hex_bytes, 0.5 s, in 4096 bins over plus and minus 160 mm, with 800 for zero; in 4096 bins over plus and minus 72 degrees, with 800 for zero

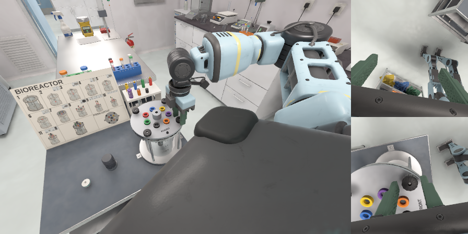R 14 389 380, 0 100 0, 51 0 -86, 39. L -442 233 -242, 0 100 0, 65 0 76, 110. Base. Head -49 45. Camera 619, 0 71 70, 100 0 0

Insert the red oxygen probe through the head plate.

8018026C0800800800A43800800800800800800000800800800800800
